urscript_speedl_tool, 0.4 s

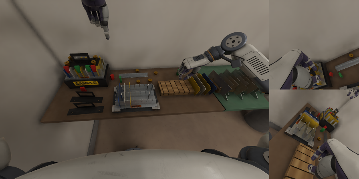R 274 356 368, -9 100 1, -99 -9 7, 4, tips 15 33 124, 16 60 125, 6 43 74, -10 41 66, -22 39 60. L -114 148 412, 1 100 0, 23 0 -97, 4, tips 15 -33 125, 15 -61 125, 6 -44 74, -10 -40 66, -21 -39 60. Base. Head -4 52. Camera 477, 0 78 62, 100 0 0

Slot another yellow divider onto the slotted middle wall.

speedl(in_tool([-0.055, -0.202, 0.011, 0.03, 0.01, 0.00]), a=5) # right
rq_move(244) # right
set_thumb([0.000, 0.000, 0.000]) # right
set_index([0.000, 0.000, 0.000]) # right
set_middle([0.000, 0.000, 0.000]) # right
set_ring([0.000, 0.000, 0.000]) # right
set_little([0.000, 0.000, 0.000]) # right
speedl(in_tool([0.000, 0.000, 0.000, 0.00, 0.00, 0.00]), a=5) # left
rq_move(244) # left
set_thumb([0.000, 0.000, 0.000]) # left
set_index([0.000, 0.000, 0.000]) # left
set_middle([0.000, 0.000, 0.000]) # left
set_ring([0.000, 0.000, 0.000]) # left
set_little([0.000, 0.000, 0.000]) # left
set_base([0.000, 0.000, 0.000])
set_head([0.00, 0.00])
